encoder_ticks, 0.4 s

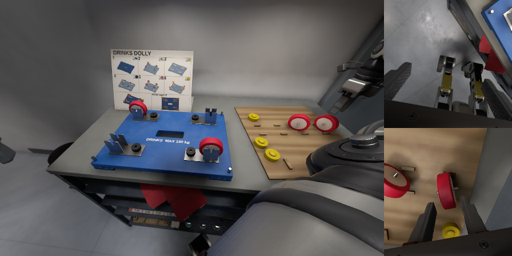R joints 47 107 -63 46 109 -88 -46, 138 -767 975, 0 0 -100, -21 -98 0, 38. L joints 120 48 -89 112 118 -103 68, 359 179 1108, 0 0 -100, 0 -100 0, 110. Torso joints 380. Base. Head -34 42. Camera 109 -47 1260, 62 -42 -67, -56 -83 0
2579,3266,1334,2568,3284,1047,1520,38,3414,2592,1032,3321,3388,874,2816,110,380,0,0,2048,1661,2525

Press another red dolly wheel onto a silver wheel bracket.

2603,3264,1266,2589,3308,1089,1531,38,3414,2592,1032,3321,3388,874,2816,110,380,0,0,2048,1662,2525
